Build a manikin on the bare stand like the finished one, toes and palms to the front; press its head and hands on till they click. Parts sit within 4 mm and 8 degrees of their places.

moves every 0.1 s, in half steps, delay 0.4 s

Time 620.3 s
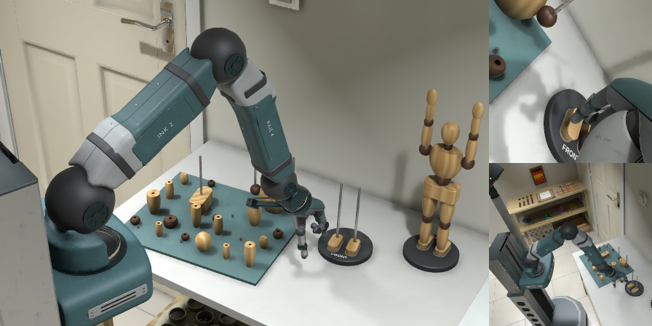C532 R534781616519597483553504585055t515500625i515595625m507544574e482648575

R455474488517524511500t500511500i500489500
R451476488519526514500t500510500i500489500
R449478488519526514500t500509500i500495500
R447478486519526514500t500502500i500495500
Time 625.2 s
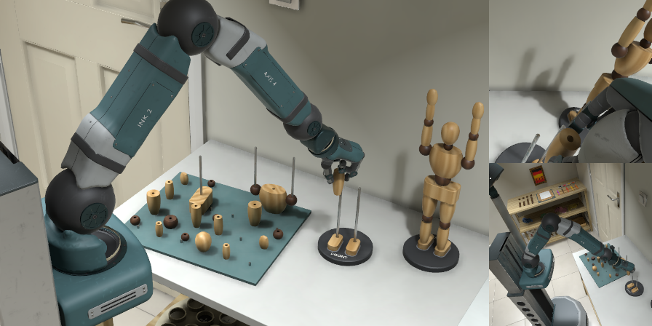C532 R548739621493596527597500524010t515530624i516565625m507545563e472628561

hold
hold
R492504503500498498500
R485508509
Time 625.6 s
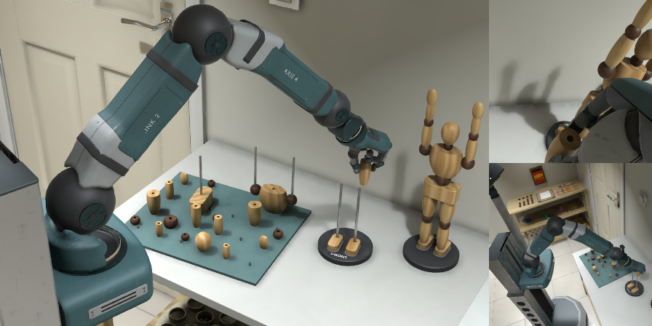C532 R559736624493596526598501522010t515530624i516565625m507545563e477632563

R487512507500498500500
R496512504
R502510502
R504508502
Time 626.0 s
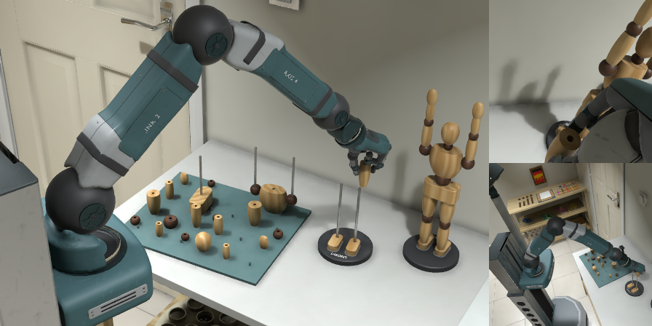C532 R559737624494596527598500522010t515530624i516565625m507545563e477633563

R502508502
R500510500
hold
R500504500
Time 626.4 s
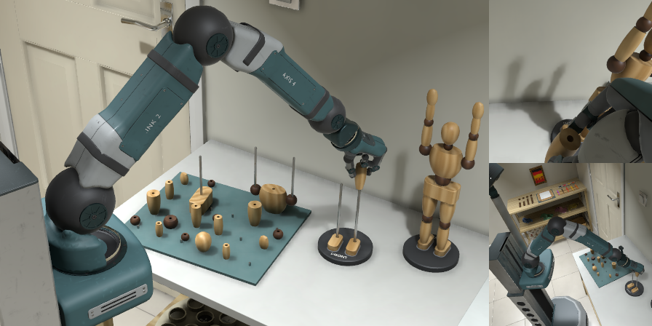C532 R557740625494596527597500523010t515530624i516565625m507545563e477633564

hold
hold
R500522500
R500546500
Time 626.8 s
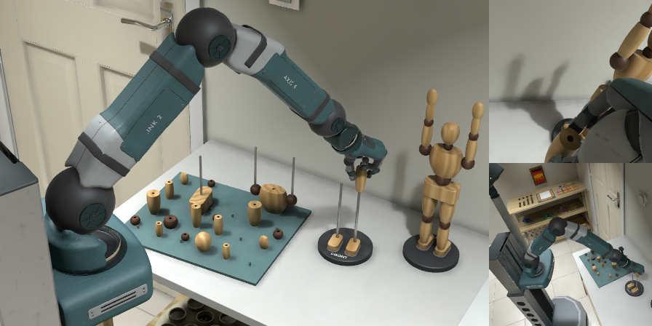C532 R558741625494596527597500523010t515530624i516565625m507545563e478634564

R500568500
R500576500
R500580500
R500580500
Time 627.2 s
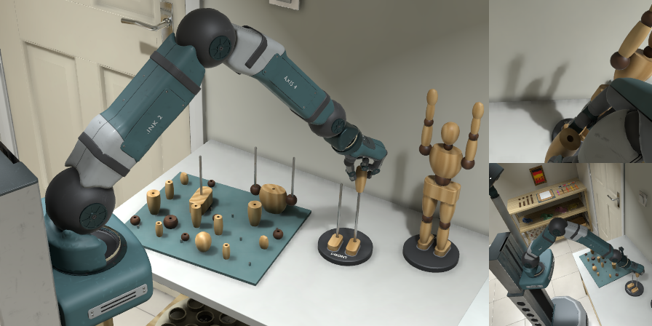C532 R558743625494596527597500523010t515530624i516565625m507545563e478635565

R500582498
R500578498
R500564498
R500548500
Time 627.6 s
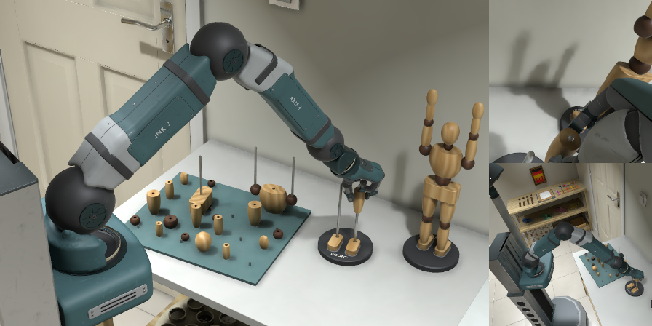C532 R558758625494596527597500523010t515530624i516565625m507545563e484643568

R500526500
hold
hold
hold
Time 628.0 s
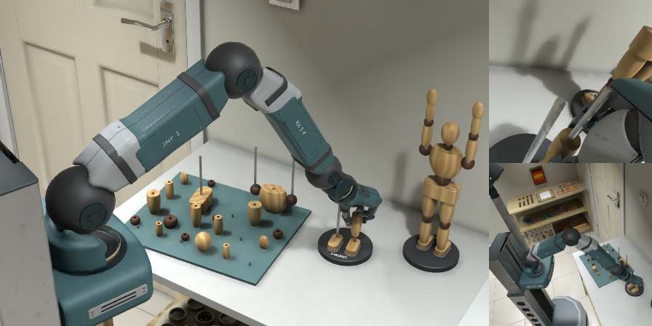C532 R558774625493596526597500523010t515530624i516565625m507545563e489654572

R500500500t501506499i501494499
R500492500t500502500i500498500
R500460500t500499500i500501500
R498422500t500497500i500503500
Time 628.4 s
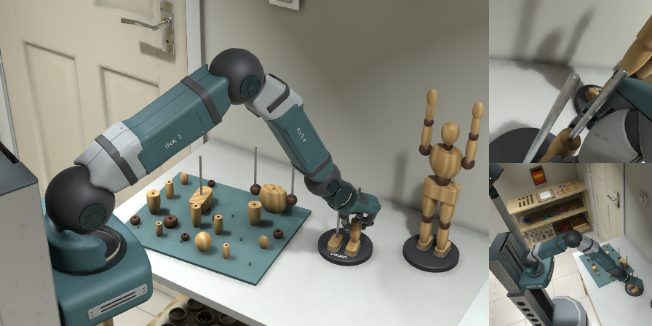C532 R558777625494596527597500523010t515530624i516565625m507545563e490656573

R494396502500498498500t500495500i500505500
R490388501498496498500t500490500i500509500m500499505
R486388505496492498500t500493500i500506500m500499506
R479388506494490496500m500500506
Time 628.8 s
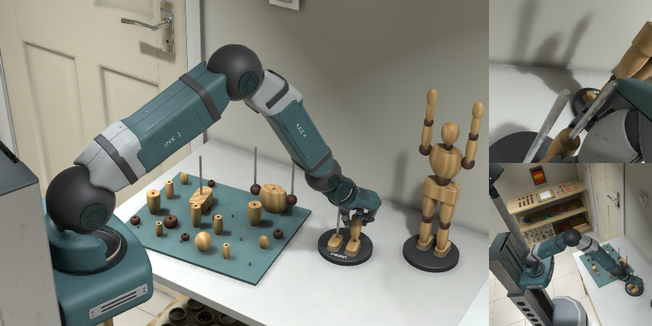C532 R558772625494596527597500523013t515528625i515566626m507545563e489654572

R463396511492482493500m499500506
R449410514491476491500m499500505
R436442517489470487500m500499504
R430474519487468485500m500500502
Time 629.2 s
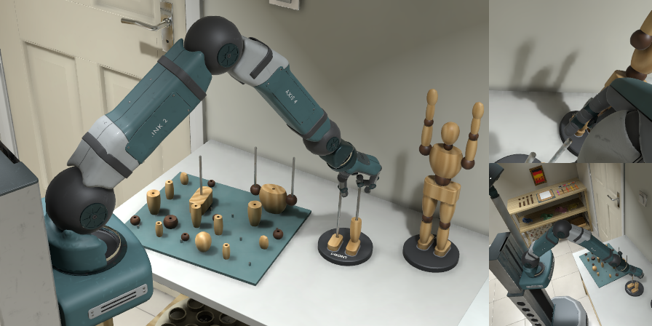C532 R555749626495597525596498527024t515520625i515574626m507544568e481639567

R430498519487466485500
R430508521487466485500
R428516519487466485500
R428520519489466485500
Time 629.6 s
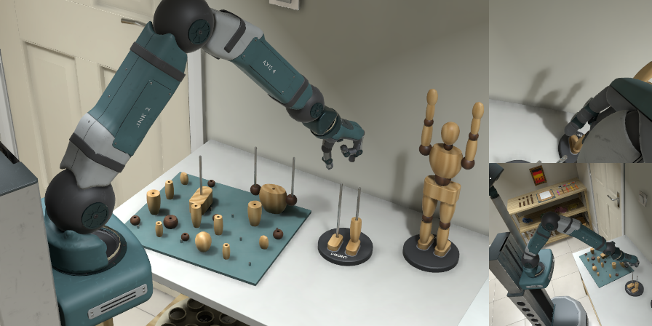C532 R545733628499598518590493544025t515519624i516574626m506543573e469627563

R428522519489468485500
R428524519489466485500
R429526517489466483500
R429528517491466483500
